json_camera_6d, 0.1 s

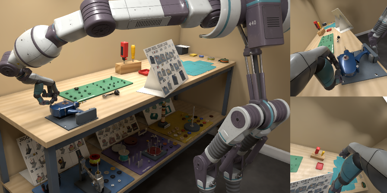R 165 -631 1653, -3 93 37, -43 -35 83, 119, tips 21 -14 152, 30 130 154, 6 130 155. L -448 35 1283, 18 95 27, -49 33 -81, 0, tips 25 -46 133, 28 -67 136, 9 -55 80. Base. Camera 584, 3 -93 -37
{"right": {"position": [0.165, -0.631, 1.653], "rotation": [-0.900, 0.133, -0.415, -0.435, -0.347, 0.831], "gripper": 0.119, "thumb": [0.021, -0.014, 0.152], "index": [0.030, 0.130, 0.154], "middle": [0.006, 0.130, 0.155]}, "left": {"position": [-0.448, 0.035, 1.283], "rotation": [0.852, -0.007, -0.524, -0.494, 0.325, -0.806], "gripper": 0.000, "thumb": [0.025, -0.046, 0.133], "index": [0.028, -0.067, 0.136], "middle": [0.009, -0.055, 0.080]}, "base": [0.000, 0.000, 0.000]}

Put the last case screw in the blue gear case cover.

{"right": {"position": [0.165, -0.631, 1.653], "rotation": [-0.900, 0.133, -0.415, -0.435, -0.347, 0.831], "gripper": 0.119, "thumb": [0.021, -0.014, 0.152], "index": [0.030, 0.130, 0.154], "middle": [0.006, 0.130, 0.155]}, "left": {"position": [-0.448, 0.038, 1.284], "rotation": [0.851, -0.007, -0.524, -0.494, 0.325, -0.806], "gripper": 0.000, "thumb": [0.025, -0.047, 0.132], "index": [0.028, -0.066, 0.135], "middle": [0.009, -0.055, 0.080]}, "base": [0.000, 0.000, 0.000]}
